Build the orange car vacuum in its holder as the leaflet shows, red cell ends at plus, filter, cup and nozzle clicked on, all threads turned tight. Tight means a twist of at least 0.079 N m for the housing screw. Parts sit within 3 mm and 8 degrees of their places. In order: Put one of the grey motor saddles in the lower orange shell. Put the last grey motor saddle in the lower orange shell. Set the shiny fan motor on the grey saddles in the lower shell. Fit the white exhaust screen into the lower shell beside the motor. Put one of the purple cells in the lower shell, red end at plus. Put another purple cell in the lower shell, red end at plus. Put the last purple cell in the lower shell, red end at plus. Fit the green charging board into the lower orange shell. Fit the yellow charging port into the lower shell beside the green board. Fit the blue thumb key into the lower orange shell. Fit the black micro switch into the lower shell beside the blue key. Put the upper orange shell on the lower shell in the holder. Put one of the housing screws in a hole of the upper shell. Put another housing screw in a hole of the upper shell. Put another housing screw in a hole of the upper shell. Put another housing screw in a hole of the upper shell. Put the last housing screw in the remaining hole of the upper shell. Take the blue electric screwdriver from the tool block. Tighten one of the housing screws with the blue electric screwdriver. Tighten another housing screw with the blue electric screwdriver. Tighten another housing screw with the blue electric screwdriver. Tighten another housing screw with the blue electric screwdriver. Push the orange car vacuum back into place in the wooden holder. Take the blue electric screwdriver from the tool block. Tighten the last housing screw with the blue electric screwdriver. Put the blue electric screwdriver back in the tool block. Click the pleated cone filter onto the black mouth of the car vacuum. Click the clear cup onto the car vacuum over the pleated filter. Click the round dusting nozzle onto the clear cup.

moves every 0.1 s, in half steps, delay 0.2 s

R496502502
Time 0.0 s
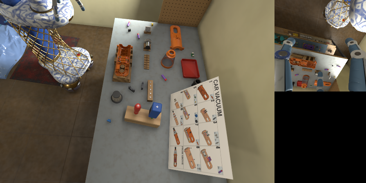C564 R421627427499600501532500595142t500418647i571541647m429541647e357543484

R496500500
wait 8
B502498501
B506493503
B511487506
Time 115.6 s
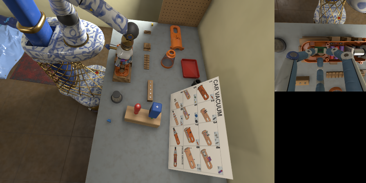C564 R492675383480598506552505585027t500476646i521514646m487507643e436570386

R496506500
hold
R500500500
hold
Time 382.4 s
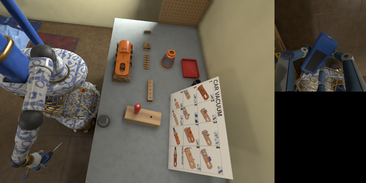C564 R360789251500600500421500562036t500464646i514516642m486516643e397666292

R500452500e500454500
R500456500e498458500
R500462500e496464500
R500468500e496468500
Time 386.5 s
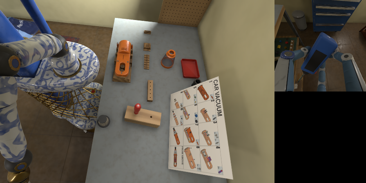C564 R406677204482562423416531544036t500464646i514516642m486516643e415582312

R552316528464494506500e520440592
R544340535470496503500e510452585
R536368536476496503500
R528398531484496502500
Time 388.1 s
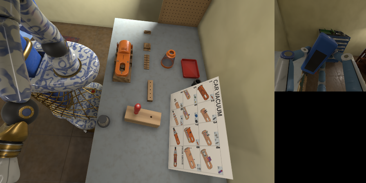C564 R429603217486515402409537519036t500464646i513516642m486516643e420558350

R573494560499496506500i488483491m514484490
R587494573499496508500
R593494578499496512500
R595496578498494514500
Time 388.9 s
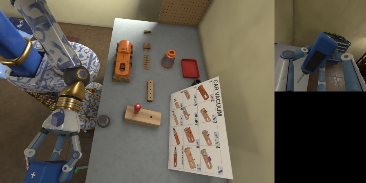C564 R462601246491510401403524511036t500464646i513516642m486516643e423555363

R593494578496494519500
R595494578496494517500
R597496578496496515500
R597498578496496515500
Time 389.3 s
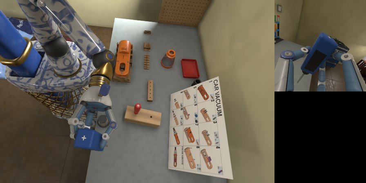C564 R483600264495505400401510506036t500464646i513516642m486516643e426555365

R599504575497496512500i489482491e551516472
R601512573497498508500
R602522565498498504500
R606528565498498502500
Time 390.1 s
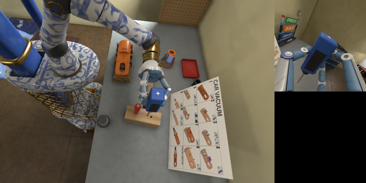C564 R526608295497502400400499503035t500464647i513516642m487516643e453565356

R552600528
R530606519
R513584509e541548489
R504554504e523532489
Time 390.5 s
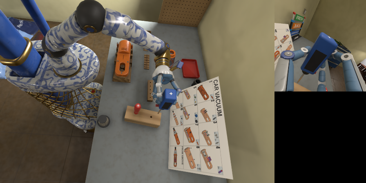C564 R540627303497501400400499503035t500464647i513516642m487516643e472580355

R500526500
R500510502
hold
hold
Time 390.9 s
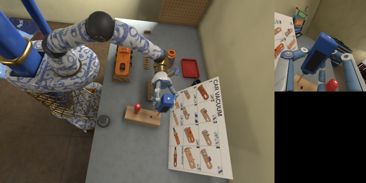C564 R541638304498501400400499502035t500464647i513516642m487516643e479588353

Ri490481491m512484490
hold
hold
R490502499500500502500
R482506498
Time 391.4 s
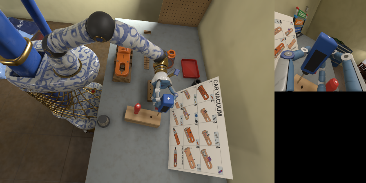C564 R541638304498501400400499502035t500464647i513516642m487516642e479588353

R477508497502500500500
R479506496
R480506498502500500500
R480508498
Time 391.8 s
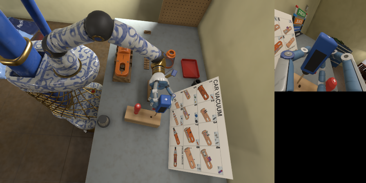C564 R538640303498502400400498502035t500464647i513516642m487515642e478587353

R488508499
R498508500
R500508500
R500508500
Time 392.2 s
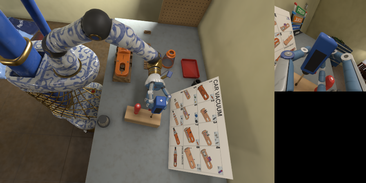C564 R534642303498503400400498502035t500464647i513516642m487515642e476585352

R500508500
R500510500
R498510500
R498510500
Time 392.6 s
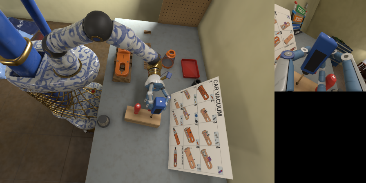C564 R535644303498503400400498502035t500464647i513516642m487515642e477587352

R500506500
hold
hold
R500506500
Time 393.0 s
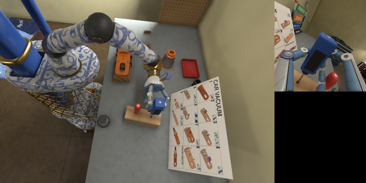C564 R534646303498503400400498502035t500464647i513516642m487515642e478588351

R500514500
R500522500i491480491m511484491
R498526500e513510513
R498528500e514512515
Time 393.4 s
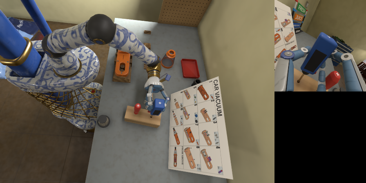C564 R535649303498503400400498502035t500464647i513516642m487515642e479589351

R500530502
R500526500
R500520500
R500516502
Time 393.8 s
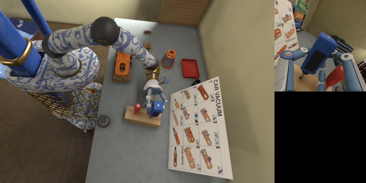C564 R534655303498503400400498502035t500464647i514516642m487515642e482592353

R500512500
R498506500
R498502500
hold
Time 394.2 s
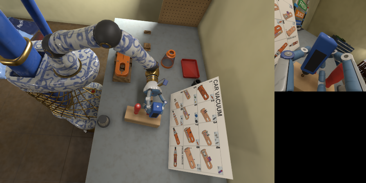C564 R534659303498503400400498502035t500464647i514516642m487515642e484595353

hold
R500498500
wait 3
Rt500515496i494492496m506493496
Rt500501500i499500500m501500500
Rt500499500i501500500m499500500
Rt500498500i502500500m499500500
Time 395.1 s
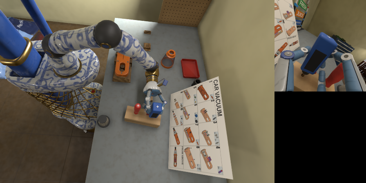C564 R534659303498503400400498502036t500464647i514516642m487516642e484595353

Rt500499499i503500500m498500500
R500500500t500498500i504501501m498501500
Rt500492500i517506503m484506502
Rt500488500i526508504m477507503
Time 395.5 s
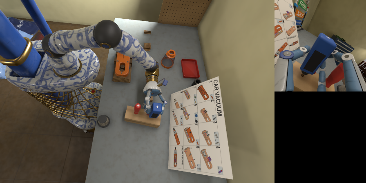C564 R534659303498503400400498502040t500461647i514517642m485517643e484595353

Rt500492500i521505503
Rt500498500m488503502
Rt500503500m494501501
hold
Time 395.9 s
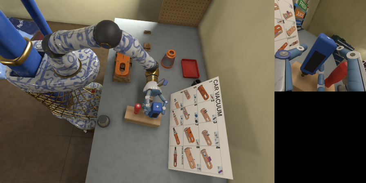C564 R534659303498503400400498502072t500451647i536523646m466523646e484595353

hold
Rt500501500
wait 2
R500500502
R499498506
R500498516
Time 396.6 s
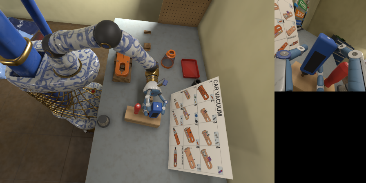C564 R534659303498503400400498502076t500454647i539523646m461523647e484595353

R501498524
R502494536e504490534
R502484550e503484548
R501462558e494472557
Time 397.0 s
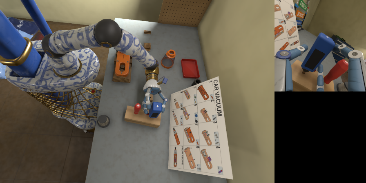C564 R534659306498503400400498502076t500454647i539523646m461523647e484595354

R503434558e480456551
R502408552
R500394536
R500388522500502500500
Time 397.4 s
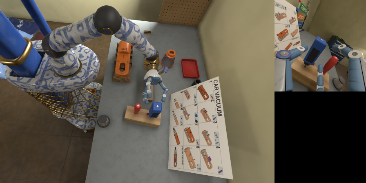C564 R535651318498503400400498501076t500454647i539523646m460523647e482588365

R502384516
R499402512
R499430508
R501458506
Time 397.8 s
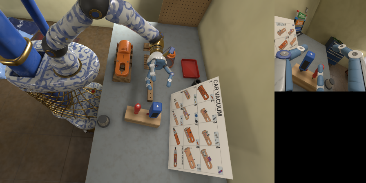C564 R535626324498503400400498502076t500454647i539523646m460523647e472576369

R500482502
hold
hold
hold
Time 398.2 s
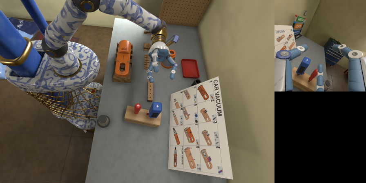C564 R535616326498503400400498502076t500454647i539523646m460523647e468573371

hold
hold
R502500500
hold
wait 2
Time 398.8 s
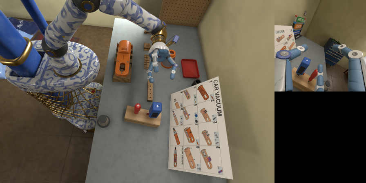C564 R535616326498503400400498502076t500454647i539523646m460523647e468573371

R500498496
R498490486
R496476468496500500500
R492458447492500501500e479488478
R486440425488500501500e469480471
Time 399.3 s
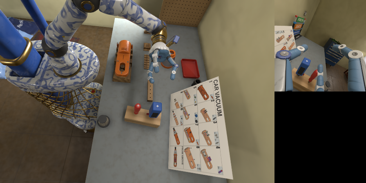C564 R535615324498503400400498502076t500454647i539523646m460523647e468572370

R477422406486498502500e455472473
R470410399484494500500e443466476
R473412406488484497500e432464482
R490430431497472492500
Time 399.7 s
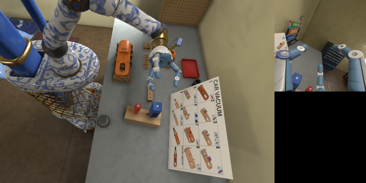C564 R533602309498495400400497502076t500454647i539523646m460523647e461568365

R513456468507460487500
R533478504517452486500
R544490531522444483500
R545498557528440483500
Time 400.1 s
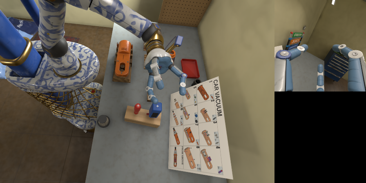C564 R532588294515492402401503484076t500454647i539523646m460523647e447561363

R543504580531438488500
R539510596530436497500
R538520604521432510500
R540540602501428530500
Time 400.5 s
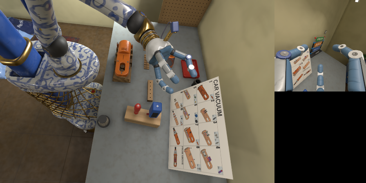C564 R542587305554505416417520448076t500454647i539523646m460523647e432556369

R538564584476424555500
R529580565457422569500
R516570555456424571500
R504546550461428567500
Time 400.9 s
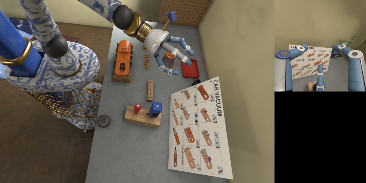C564 R551596327585523452450504413076t500454647i539523646m460523647e422554374

R491518545467436560500
R478506535468442556500
R462502518468446556500
R450502500468450556500e524502495
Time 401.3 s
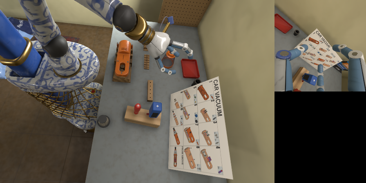C564 R552607339583555486508464407076t500454647i539523646m460523647e424554372

R448504482464448556500e538506496
R450508467457438563500
R462514452462436557500
R472518447471438550500
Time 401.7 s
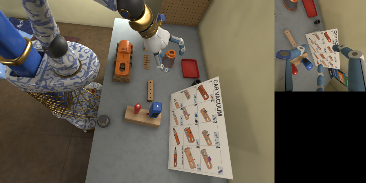C564 R541608339558581496557455431076t500454647i539523646m460523647e428555371

R476516448481442542500e564522463
R475514453488446538500e556524459
R473512455494452533500e548524462
R475510461497458528500e540522465
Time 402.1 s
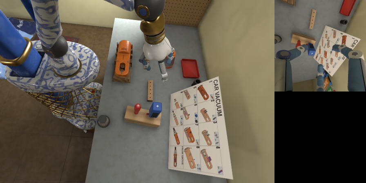C564 R533612328528596495593472476076t500454647i539523646m460523647e441559365

R476508466499464524500e533520468
R479506472500472520500e525518473
R481504478502478516500
R486502485503486510500
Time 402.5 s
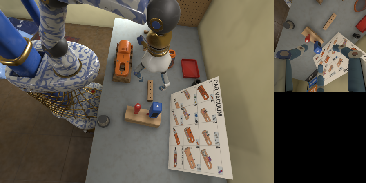C564 R527614319508600498599492509076t500454647i539523646m460523647e450563358

R491502491503492506500
hold
hold
hold
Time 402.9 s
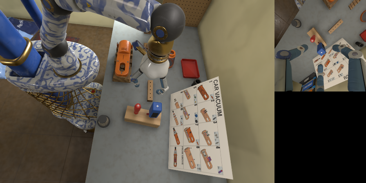C564 R524614316500600500598499521076t500454647i539523646m460523647e453565354

R509514491t500502500i499499500m501499500
R522532477t500505499i495496499m506496499
R538556462t500517497i479487495m521487495
R549574452t500504500i495497500m505497500
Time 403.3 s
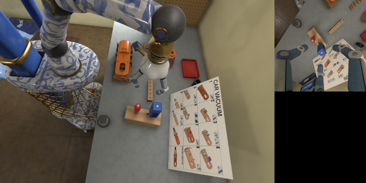C564 R524616315500600500598500521076t500454647i539523646m460523647e454566354

R551588450498500500500t500497501i504502501m496502501
R543588457
R527570473
R513548488
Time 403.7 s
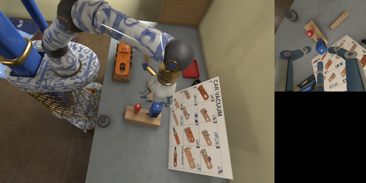C564 R534631306499600500598501521057t500461646i531518645m469518646e464576347

R504526498
R500512500
hold
hold
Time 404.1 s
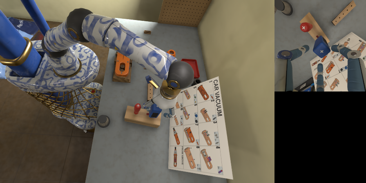C564 R538643302499600500598501521069t500457647i537521646m463521646e468580344

hold
R500510500
R500524502500502498500
R500540502500504498500
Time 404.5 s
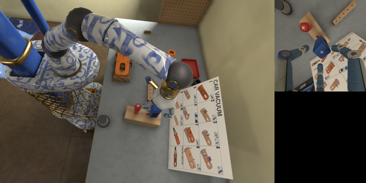C564 R537643302500600500598500521069t500457647i537521646m463521646e467580344

R500552502500504500500
R500560502
R500560500
R500552500
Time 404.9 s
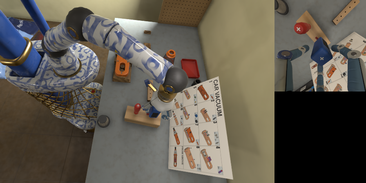C564 R537651303500600500598500519069t500457647i537521646m463521646e468580344

R500540500
R500524500
R500514500
hold
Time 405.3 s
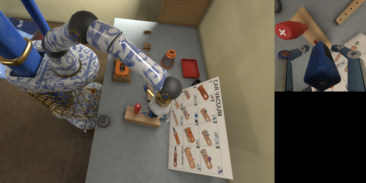C564 R538663303500600500598500519069t500457647i537521646m463521646e469582344

hold
hold
R500500500
Rt500503500i498499500m502499500
Rt500509500i493496500m507496500
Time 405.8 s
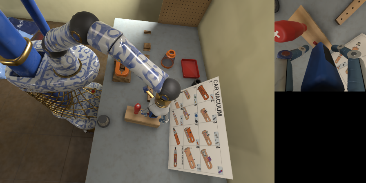C564 R538665303500600500598500519069t500457647i537521646m463521646e469582343

Rt500512499i490494500m510494500
Rt500513499i490495500m510494500
Rt500512500i490495500m510494500
Rt500500501i501501500m510494500
Rt500506498i492495497m507496497
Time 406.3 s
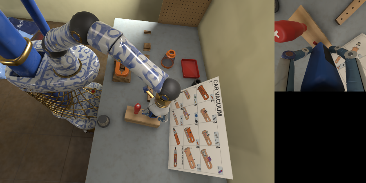C564 R538665303500600500598500519049t500468646i529517646m472516647e469582343

Rt500521491i474484487m524486487
Rt500534481i459476472m537479472
Rt500537478i456475467m541476467
Ri457475468
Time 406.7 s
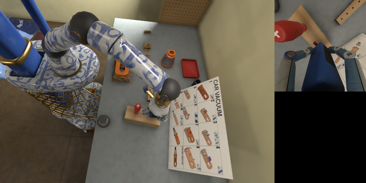C564 R538665303500600500598500519044t500470647i528516646m476514646e469582343

Rt500535480
R500496500t500534480
R500492500
R500484500
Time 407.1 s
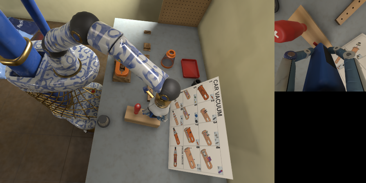C564 R538665303500600500598500519041t500473645i527516646m476515646e469582343

R498472500
R498460500
R500446500
R500440500
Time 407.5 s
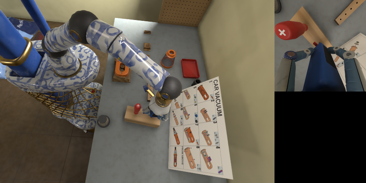C564 R538661303500600500598500519041t500473645i527515646m476515646e469581344

R498444502
R495446509
R484438536
R469432568502500498500
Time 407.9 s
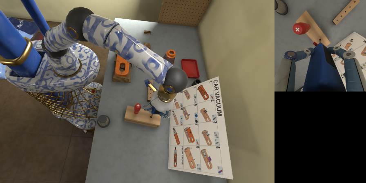C564 R537649303500600500598500518041t500473645i527515646m476515646e467579344

R458448593
R452472606500500498500
R450488612500500498500i457476469
R448492614502500498500
